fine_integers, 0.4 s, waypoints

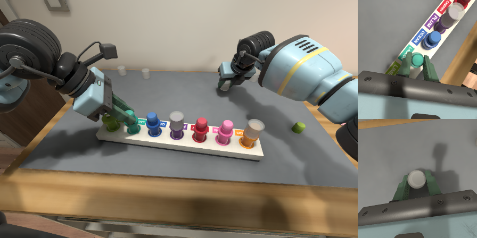R 765 -82 33, 47 17 -87, 30 -95 -3, 35. L 463 187 102, 26 -46 -85, -88 -47 -1, 25. Base. Head 10 46. Camera 216 13 370, 69 12 -72, 17 -98 0
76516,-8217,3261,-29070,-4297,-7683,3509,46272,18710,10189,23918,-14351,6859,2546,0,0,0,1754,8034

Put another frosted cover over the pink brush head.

74513,-8294,6286,-28626,-5612,-7553,3252,46361,18677,10521,24057,-14381,6379,0,-64,-15,0,1748,8009
